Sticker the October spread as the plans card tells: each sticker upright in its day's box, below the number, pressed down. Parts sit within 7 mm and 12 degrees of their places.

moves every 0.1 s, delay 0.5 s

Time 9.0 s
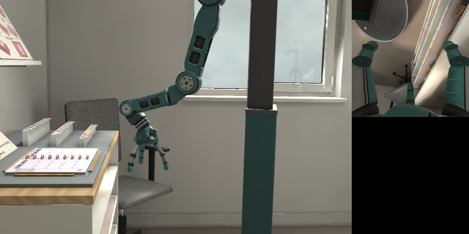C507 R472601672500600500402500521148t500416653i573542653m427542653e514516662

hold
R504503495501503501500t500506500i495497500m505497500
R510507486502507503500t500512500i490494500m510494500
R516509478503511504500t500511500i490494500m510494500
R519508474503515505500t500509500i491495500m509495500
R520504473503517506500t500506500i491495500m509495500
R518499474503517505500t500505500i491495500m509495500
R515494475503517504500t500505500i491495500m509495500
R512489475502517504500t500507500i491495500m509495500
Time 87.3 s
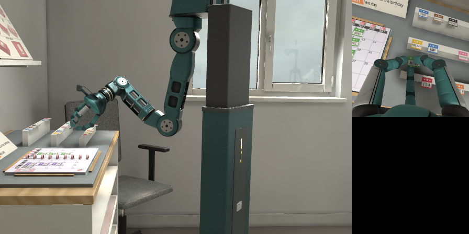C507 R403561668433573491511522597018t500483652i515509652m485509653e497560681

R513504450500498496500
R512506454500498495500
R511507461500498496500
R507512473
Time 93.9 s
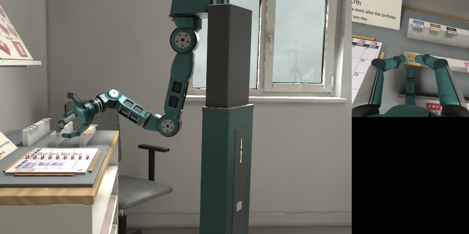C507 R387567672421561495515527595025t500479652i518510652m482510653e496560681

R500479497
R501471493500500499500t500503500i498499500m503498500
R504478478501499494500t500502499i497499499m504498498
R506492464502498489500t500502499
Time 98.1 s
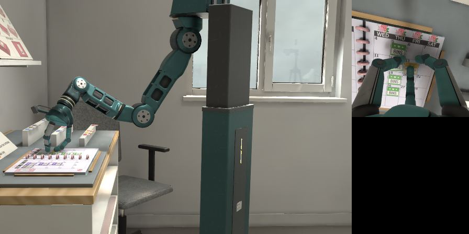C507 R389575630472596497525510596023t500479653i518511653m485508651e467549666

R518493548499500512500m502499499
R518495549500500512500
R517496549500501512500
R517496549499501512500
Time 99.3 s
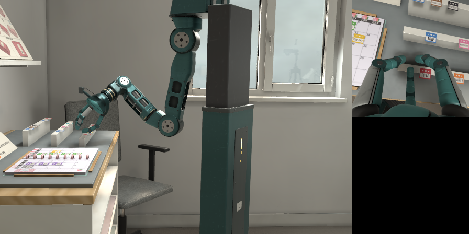C507 R408562682434575495519524595025t500479653i518511653m482511653e500561682

R503518511
R501512505
hold
R500501500
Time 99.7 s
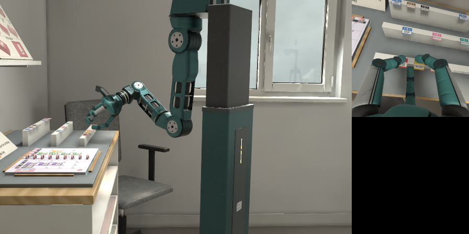C507 R414562699423563495515526595025t500479653i518511653m482511653e506561682

hold
hold
R499504500
R498508500
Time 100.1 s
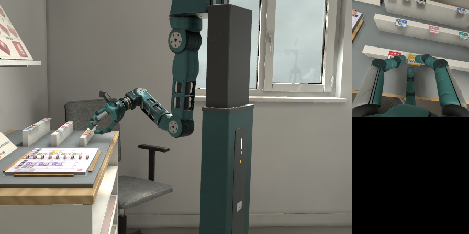C507 R414567702423563495515526595025t500479653i518511653m482511653e507561681

R497509499500500501500
R496507499500500503500
R496505500499500505500
R496503500499500507500
R498499500500500506500
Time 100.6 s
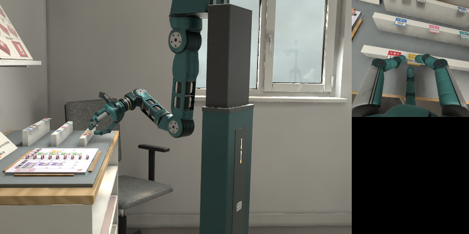C507 R414569702423563495515526595025t500479653i518511653m482511653e507561681

R500496500500500505500
R501493500
R500489500
R500477498
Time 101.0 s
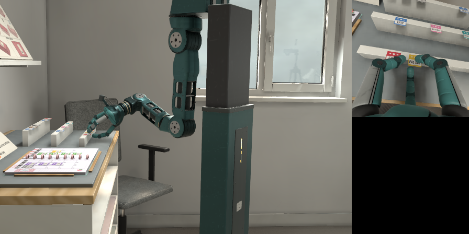C507 R412571702418558495513528595025t500479653i518511653m482511653e509561679

R500470492t500503500i497498500m503498500
R501476476500499497500t500503498i496498498m504498498
R501487459501499493500t500503498i496498498
R502497449501498491500t500502499i498499499m502499499
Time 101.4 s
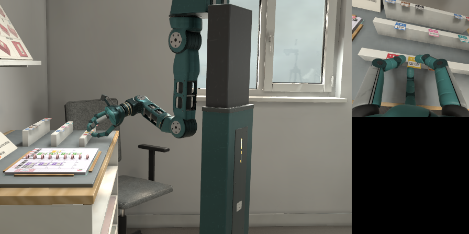C507 R412568702416554495512529595025t500479653i518511653m482511653e509561679

R502503446501498492500t500502500i498499500m502499500
R502505446501498492500
R502505446500498492500
R502505446500498491500t500498501i501501501m498501501
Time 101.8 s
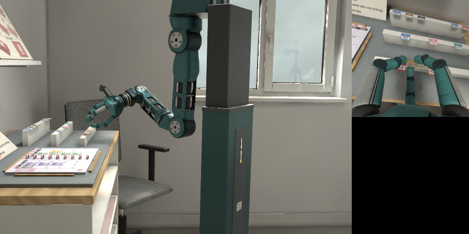C507 R412559692419558494513527595018t500482651i515509652m485509651e509561679

R502505445501497491500t500498501m498501501
R501505445501497492500t500499501
R501505446500498492500
R502506452500498491500
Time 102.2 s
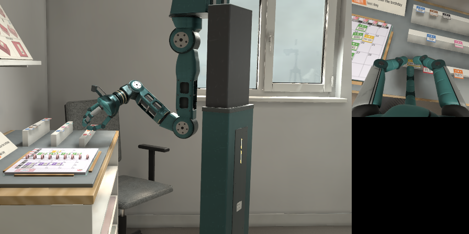C507 R413560668427568493514524596014t500484651i513508652m487508651e512561678

R502508459500498492500
R501513472500498495500
R501516483
R501511493
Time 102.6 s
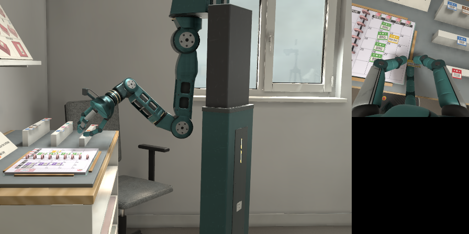C507 R413563645437577493514521597018t500483652i514508652m485509652e504561677

R501504498
hold
hold
hold
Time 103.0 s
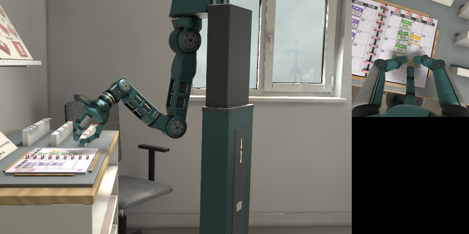C507 R414568632444582492514519597018t500483653i514508652m485509652e500561675

hold
R500505501501500492500
R501510501503500484500
R500511500504500481500
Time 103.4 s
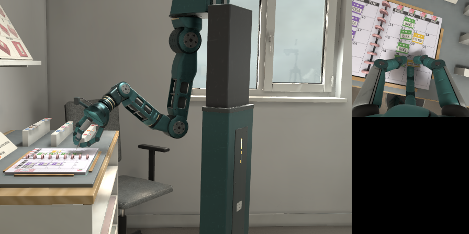C507 R414570631443582491514520597018t500483653i514508652m485509652e501561675

R500509500503500481500
R500506500503500481500
R499503500503500481500
R498502500503500481500
R497501500503501483500t500497500i503502500m498501500
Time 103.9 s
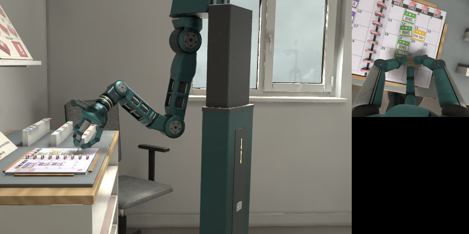C507 R415572631456590493516515598018t500483653i514508652m485509652e492559672

R495498499501501495500t500496500i504502500m498501500
R492495499498502509500t500497500
R490496501497504516500
R488499502498504516500
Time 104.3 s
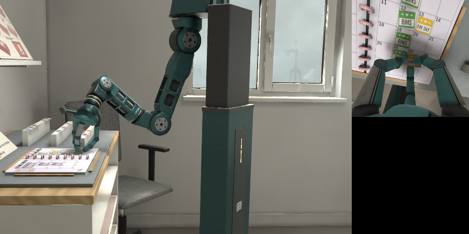C507 R415575631483599497519506598018t500483653i515508652m484509653e479555668

R491505502499503511500
R495509501500502504500
R498508500
R499506500m497502502
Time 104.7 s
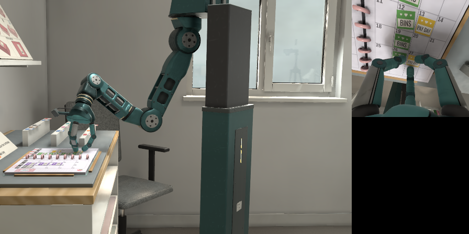C507 R412574631485599498522506597024t500479653i518510652m483510653e479555668

Rm495503503
Rm494504504
R498502501m493504504
R495490503m492505504
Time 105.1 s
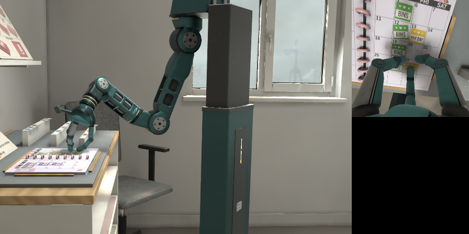C507 R409576632472596498525510596023t500479653i518511652m485508650e482556669

R490478508500500501500m492505504
R481476515499500507500m497502501
R474481522499500512500m502499499
R468485528499501514500
R464486530499501514500m503498499
